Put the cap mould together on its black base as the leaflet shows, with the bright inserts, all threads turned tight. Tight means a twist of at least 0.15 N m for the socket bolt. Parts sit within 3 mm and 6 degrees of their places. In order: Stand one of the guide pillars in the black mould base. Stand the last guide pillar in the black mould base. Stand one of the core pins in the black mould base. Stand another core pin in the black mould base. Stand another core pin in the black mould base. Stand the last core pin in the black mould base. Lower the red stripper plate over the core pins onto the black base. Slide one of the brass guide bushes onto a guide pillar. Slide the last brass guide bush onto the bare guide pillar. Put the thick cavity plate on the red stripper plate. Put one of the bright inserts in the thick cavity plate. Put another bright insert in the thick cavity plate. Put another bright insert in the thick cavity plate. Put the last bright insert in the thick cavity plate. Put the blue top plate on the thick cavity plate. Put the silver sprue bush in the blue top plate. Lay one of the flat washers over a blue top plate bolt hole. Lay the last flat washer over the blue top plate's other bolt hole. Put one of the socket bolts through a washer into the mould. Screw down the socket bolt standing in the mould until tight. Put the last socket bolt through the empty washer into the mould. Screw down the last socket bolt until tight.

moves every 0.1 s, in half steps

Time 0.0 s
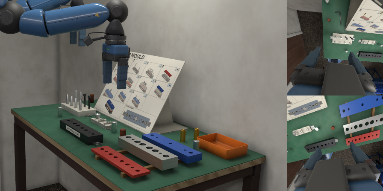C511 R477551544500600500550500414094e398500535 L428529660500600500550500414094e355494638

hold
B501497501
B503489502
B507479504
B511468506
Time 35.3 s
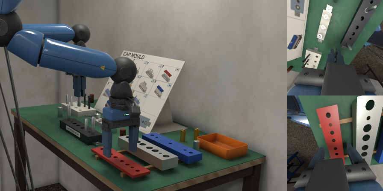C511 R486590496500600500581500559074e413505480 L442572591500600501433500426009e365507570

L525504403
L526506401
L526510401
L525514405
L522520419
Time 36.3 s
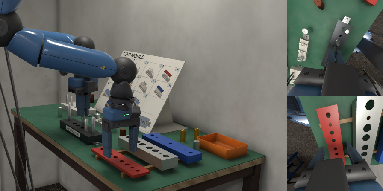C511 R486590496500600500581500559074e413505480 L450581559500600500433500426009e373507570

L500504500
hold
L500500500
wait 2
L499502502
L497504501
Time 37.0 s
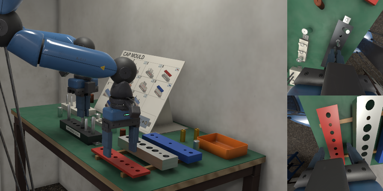C511 R486590496500600500581500559074e413505480 L450582559500600500433500426009e373507570

L497508501
L500510500
L500506500
L500504500
hold
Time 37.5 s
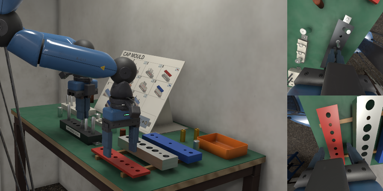C511 R486590496500600500581500559074e413505480 L450584559500600500433500426009e373507570

hold
hold
L500510500
L500520500
L500518500
L500510500501500498510
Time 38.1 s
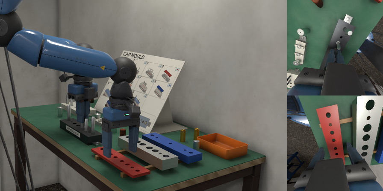C511 R486590496500600500581500559074e413505480 L450587559500600500433500426009e374507570

L500504500501500498509
hold
hold
L500500500
hold
hold
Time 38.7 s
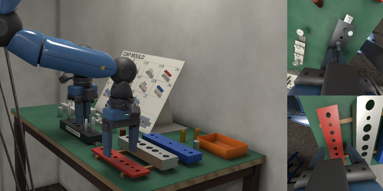C511 R486590496500600500581500559074e413505480 L450588559501600500433501426018e374507570

L498492499
L498482499
L500468500
L498456506
L491454531
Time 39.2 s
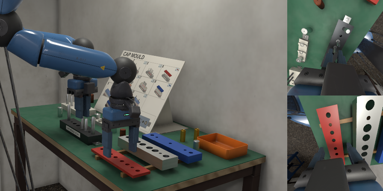C511 R486590496500600500581500559074e413505480 L450581559501600500433501426018e372507571

L483460560499500502506
L474470586
L469478600
L469486606
L469490608
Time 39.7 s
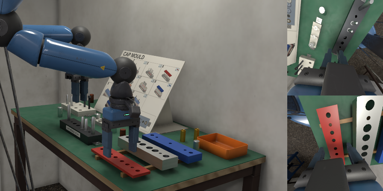C511 R486590496500600500581500559074e413505480 L443573582500600499433499426024e364507571

L469492608
L469494608
L469498608
L468500610
L468500610
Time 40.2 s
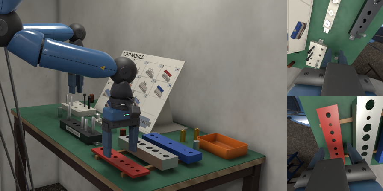C511 R486590496500600500581500559074e413505480 L435572611500600499433499426024e366507570

L468502610
L468506610
L469512606
L474518593
L481524574
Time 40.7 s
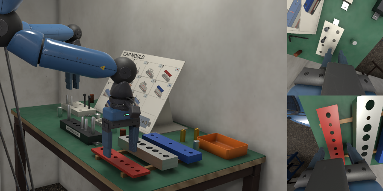C511 R486590496500600500581500559074e413505480 L426575639500600499433500426024e375507579

L487526542
L495522513
L499512502
hold
L502500501
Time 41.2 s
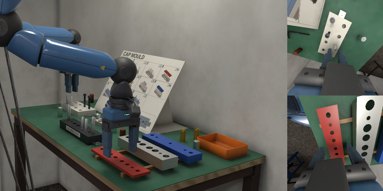C511 R486590496500600500581500559074e413505480 L425579645500600500433500426024e377506582

hold
L500502500
L500510500
L500520500
L500532500
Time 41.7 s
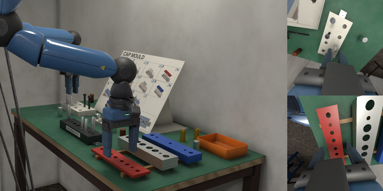C511 R486590496500600500581500559074e413505480 L425581645500600500433500426024e377506583

L498538499
L498532499
L500522500
L500512500
L500506500
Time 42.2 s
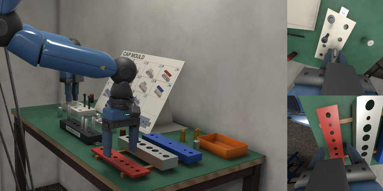C511 R486590496500600500581500559074e413505480 L425589645500600500433500426024e378506584

hold
hold
L500500500500500500476
hold
hold
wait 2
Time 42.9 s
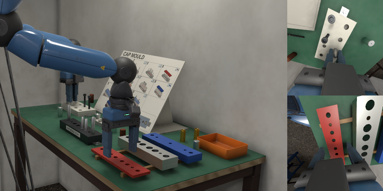C511 R486590496500600500581500559074e413505480 L425589645500600500433500426010e378506585

hold
L500498500
L500494500
L500488500
L500478500
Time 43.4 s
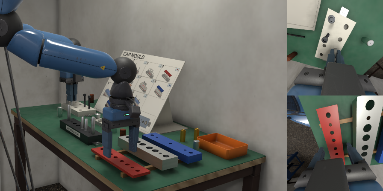C511 R486590496500600500581500559074e413505480 L425588645500600500433500426009e378506584

L500468500
L500454500
L500446494
L506454470
L515466446
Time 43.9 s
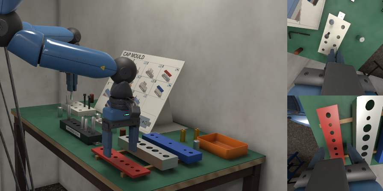C511 R486590496500600500581500559074e413505480 L425577642500600500433500426009e375507580

L521476422
L524484407
L524490400
L526494401
L526496401
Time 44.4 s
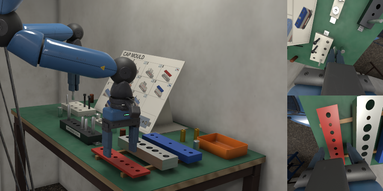C511 R486590496500600500581500559074e413505480 L432572618500600501433500426009e367507571

L526498401
L527502399
L527504399
L527504399
L527506399
